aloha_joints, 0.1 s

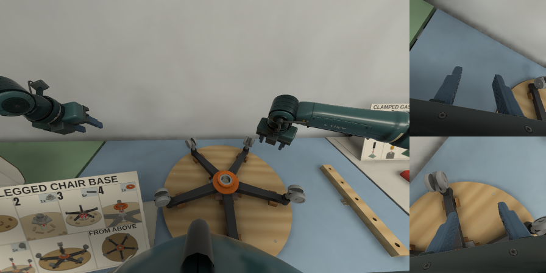R joints 93 53 -96 111 -116 88 96, 501 -278 218, 34 -27 -90, -60 -80 1, 62. L joints 97 79 -88 113 73 -66 51, 511 379 306, 61 -1 -79, 19 -97 15, 48. Torso joints 426. Base. Camera 114 -3 583, 77 -3 -64, -4 -100 0
[1.692, 1.381, -1.538, 1.969, 1.276, -1.158, 0.889, 0.44, 1.620, 0.924, -1.681, 1.930, -2.017, 1.543, 1.676, 0.56, 0.426, 0.000, 0.000, 0.000]

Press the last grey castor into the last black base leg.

[1.690, 1.381, -1.542, 1.969, 1.272, -1.155, 0.891, 0.44, 1.622, 1.024, -1.682, 2.106, -2.018, 1.585, 1.742, 0.56, 0.428, 0.000, 0.000, 0.000]
